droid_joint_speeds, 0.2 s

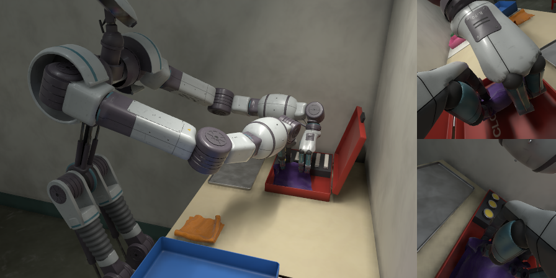R joints 83 -9 -83 60 78 -52 -28, 644 411 79, 4 -1 -100, -1 100 -1, 0, tips 21 51 151, 30 69 154, 6 68 153. L joints 62 46 -36 66 92 -87 -82, 732 412 80, -1 -1 -100, -5 100 -1, 0, tips 22 -51 151, 30 -71 154, 6 -70 153. Torso joints 511. Base. Camera 805 -1062 802, -31 87 -38, 94 33 0

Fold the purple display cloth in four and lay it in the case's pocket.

[-0.07, -0.21, -0.05, -0.36, 0.06, 0.11, -0.17, 1.00, 0.000, 0.000, 0.000, 0.000, 0.000, 0.000, 0.000, 0.000, 0.000, -0.02, -0.02, -0.01, -0.24, 0.00, 0.02, -0.24, 1.00, 0.000, 0.000, 0.000, 0.000, 0.000, 0.000, 0.000, 0.000, 0.000, 0.002, 0.000, 0.000, 0.00]
